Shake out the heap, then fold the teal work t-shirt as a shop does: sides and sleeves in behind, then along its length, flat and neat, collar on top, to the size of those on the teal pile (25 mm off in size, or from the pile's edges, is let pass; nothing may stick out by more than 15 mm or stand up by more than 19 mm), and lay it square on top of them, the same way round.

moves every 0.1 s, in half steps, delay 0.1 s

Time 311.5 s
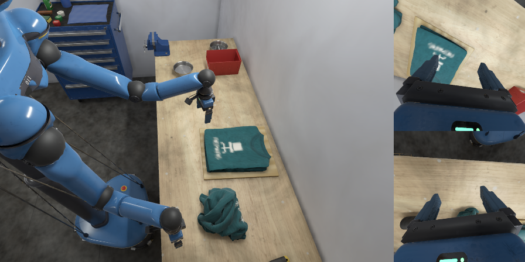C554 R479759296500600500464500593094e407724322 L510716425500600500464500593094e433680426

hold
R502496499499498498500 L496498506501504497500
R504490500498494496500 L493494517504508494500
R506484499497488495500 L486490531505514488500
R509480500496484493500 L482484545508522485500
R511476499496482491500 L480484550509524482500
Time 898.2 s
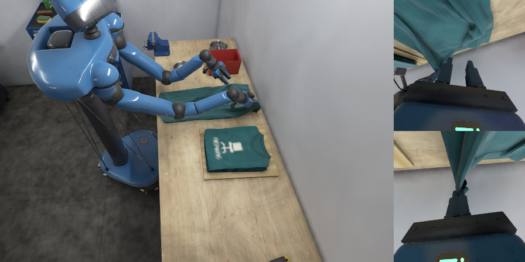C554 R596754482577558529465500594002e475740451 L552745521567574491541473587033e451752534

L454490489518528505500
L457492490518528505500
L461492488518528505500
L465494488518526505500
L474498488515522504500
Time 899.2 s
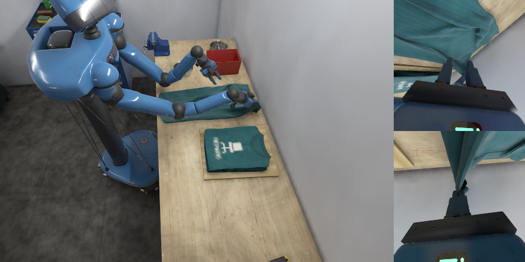C554 R596754482577558529465500594002e475740451 L536742516559580486571458557033e449755533

L509498505497494499500
L518500509493488499500
L528504515488482499500
L537508517487476500500
L543510519484472499500
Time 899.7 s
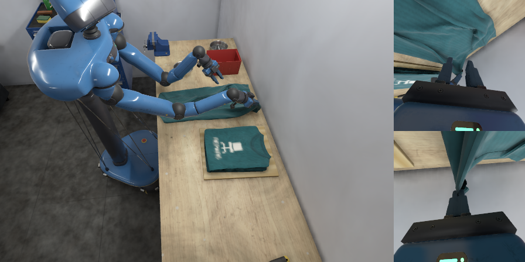C554 R596754482577558529465500594002e475740451 L540743518560579488564461566033e450754534

L544512521484472499500
L546514522486472498500
L548514521485472496500
L548518521485472496500
L548520521484472499497
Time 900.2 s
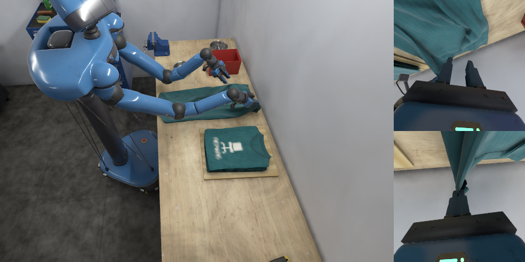C554 R596754482577558529465500594002e475740451 L553747524564576493543472586033e453751535

L551520522483474497500
L553522521483474497500
L557528521482474495497
L559532520482476495500
L559536520482476495500
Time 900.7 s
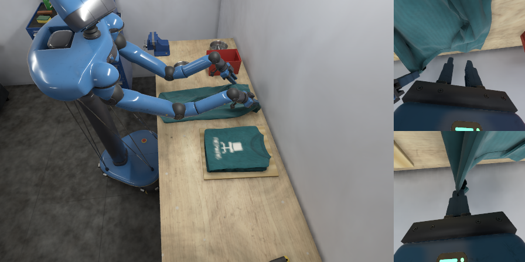C554 R596754482577558529465500594002e475740451 L569754530567574497519487597030e457746537

L559536520482476495500
L551532518485480496500
L535522512490486498500
L518510505495492498500
L504502500
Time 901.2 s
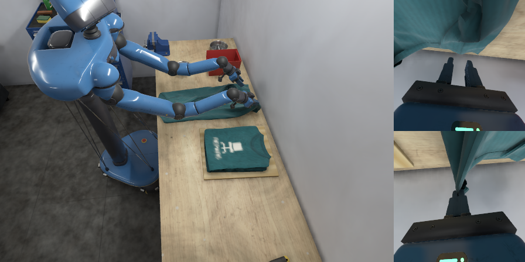C554 R596754482577558529465500594002e475740451 L582762535569573499501500600030e463736539

hold
hold
L505504502
L514510502501502497500
L521516503500502496500
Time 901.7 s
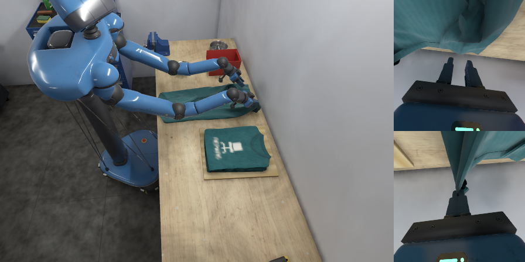C554 R596754482577558529465500594002e475740451 L583763535569572499501500600030e463735539

L524524504499500494500
L523524502501500493500
L519526502501500493500
L516528501
L514530502501500497500
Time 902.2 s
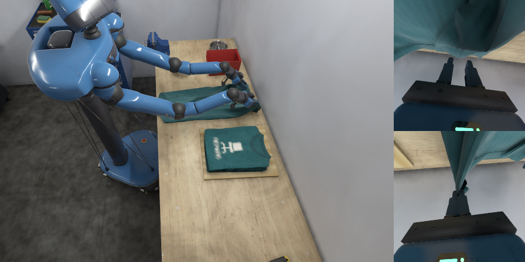C554 R596754482577558529465500594002e475740451 L589770535573568499501500600030e466730540

L509526500501500497500
L504518500
L502508499
hold
hold
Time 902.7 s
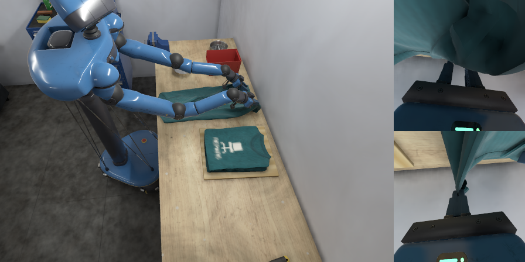C554 R596754482577558529465500594002e475740451 L591775535574567500501499600030e469722539

hold
hold
L500500500500500500490
hold
hold
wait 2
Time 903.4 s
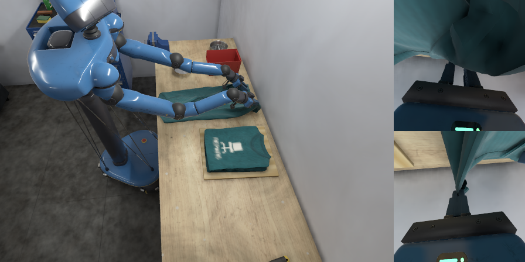C554 R596754482577558529465500594002e475740451 L591775535574567500501499600020e469721539

hold
L498500501500500500490
hold
hold
hold
